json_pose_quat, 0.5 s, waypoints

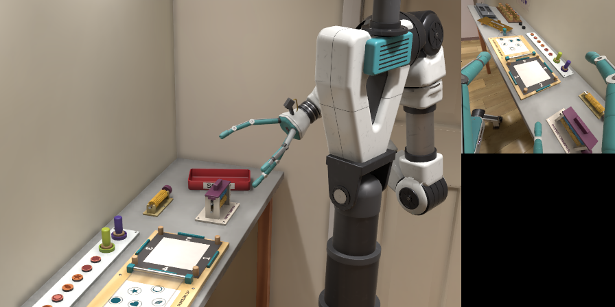R 368 -36 217, 21 85 -48, 91 -35 -22, 175, tips 0 -96 200, 83 48 200, -83 48 200. Base. Camera -744 1157 898, 65 -66 -37, -71 -70 1
{"arm": {"position": [0.368, -0.036, 0.217], "rotation": [0.361, -0.738, -0.444, -0.358], "gripper": 0.175, "thumb": [0.000, -0.096, 0.200], "index": [0.083, 0.048, 0.200], "middle": [-0.083, 0.048, 0.200]}, "base": [0.000, 0.000, 0.000]}

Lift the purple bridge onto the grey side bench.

{"arm": {"position": [0.415, -0.049, 0.189], "rotation": [0.220, -0.719, -0.583, -0.308], "gripper": 0.140, "thumb": [0.000, -0.074, 0.200], "index": [0.064, 0.038, 0.200], "middle": [-0.064, 0.038, 0.200]}, "base": [0.000, 0.002, -0.001]}
